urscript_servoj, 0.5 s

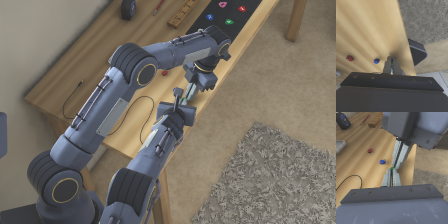R joints -58 90 -5 49 35 4 138, 439 474 17, 36 74 -57, 90 -44 0, 5. L joints 24 54 -13 52 -12 87 -10, 469 496 18, -37 -11 -92, 30 -96 -1, 5. Torso joints 437. Camera 250 -393 1334, 9 54 -84, 97 -23 -4
servoj([-1.0143, 1.5647, -0.0910, 0.8611, 0.6056, 0.0629, 2.4031]) # right
rq_move(244) # right
servoj([0.4205, 0.9410, -0.2300, 0.9001, -0.2177, 1.5186, -0.1714]) # left
rq_move(243) # left
set_torso([0.437])

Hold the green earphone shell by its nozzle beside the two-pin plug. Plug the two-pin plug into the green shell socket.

servoj([-0.9852, 1.5510, -0.0364, 0.8890, 0.5811, 0.0364, 2.3661]) # right
rq_move(255) # right
servoj([0.4267, 0.9478, -0.2271, 0.8904, -0.2107, 1.5273, -0.1743]) # left
rq_move(255) # left
